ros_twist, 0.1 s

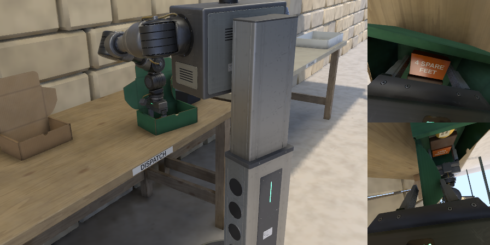R 558 -101 171, -3 87 -50, -100 -4 0, 56. L 482 33 15, 0 0 -100, 100 3 0, 92. Base. Camera -861 831 645, 76 -53 -37, -58 -81 -3

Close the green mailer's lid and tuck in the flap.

right_twist: {linear: {x: 0.000, y: 0.000, z: 0.000}, angular: {x: 0.00, y: 0.00, z: 0.00}}
right_gripper: {position: 0.056}
left_twist: {linear: {x: 0.000, y: 0.000, z: 0.000}, angular: {x: 0.00, y: 0.00, z: 0.00}}
left_gripper: {position: 0.092}
cmd_vel: {linear: {x: 0.000, y: 0.000}, angular: {z: 0.00}}
